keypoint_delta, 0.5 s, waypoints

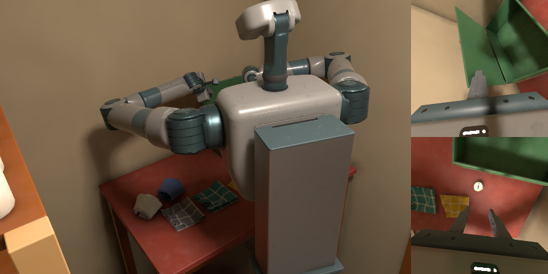R 175 798 1386, 11 99 -8, 84 -4 55, 56. L -26 679 1582, 27 53 80, 20 78 -59, 0. Base. Camera 980, -4 50 86, 100 7 0

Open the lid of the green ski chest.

R504567434494498496492503498 L493499514496496504496495503 B500500500
